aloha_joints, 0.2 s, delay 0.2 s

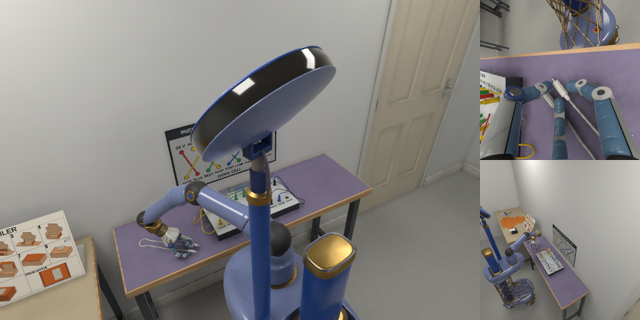R joints -19 74 23 62 -33 92 -2, 459 172 19, -43 -51 -74, 48 56 -67, 26, tips 0 -22 146, 18 9 146, -18 9 146. Torso joints 593. Base. Camera -486 467 1157, 69 -44 -57, -57 -82 -6
[-0.329, 1.295, 0.407, 1.080, -0.568, 1.597, -0.040, 0.18, 0.000, -0.022, 0.146, 0.018, 0.009, 0.146, -0.018, 0.009, 0.146, 0.593, 0.000, 0.000, 0.000]

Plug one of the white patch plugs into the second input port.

[-0.325, 1.296, 0.405, 1.091, -0.569, 1.589, -0.039, 0.09, 0.000, -0.012, 0.146, 0.013, 0.008, 0.146, -0.014, 0.008, 0.146, 0.592, 0.000, 0.000, 0.000]
